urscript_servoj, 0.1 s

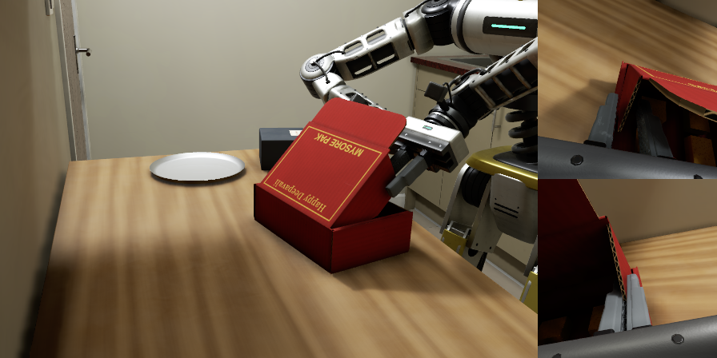R joints 59 37 -105 121 -34 -91 106, 472 -110 104, 99 0 -10, 0 -100 -3, 2. L joints 102 27 -125 129 25 -83 122, 459 100 120, 82 2 -57, 4 -100 2, 22. Torso joints 447. Base. Camera 1011 728 405, -46 -83 -32, -88 48 1
servoj([1.0244, 0.6487, -1.8316, 2.1061, -0.5874, -1.5810, 1.8423]) # right
rq_move(250) # right
servoj([1.7736, 0.4769, -2.1828, 2.2501, 0.4410, -1.4459, 2.1377]) # left
rq_move(203) # left
set_torso([0.447])
set_base([0.000, 0.000, 0.0000])

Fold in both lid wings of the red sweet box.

servoj([1.0253, 0.6460, -1.8297, 2.1044, -0.5811, -1.5839, 1.8378]) # right
rq_move(255) # right
servoj([1.7749, 0.4805, -2.1803, 2.2493, 0.4445, -1.4407, 2.1336]) # left
rq_move(176) # left
set_base([0.000, 0.000, -0.0001])
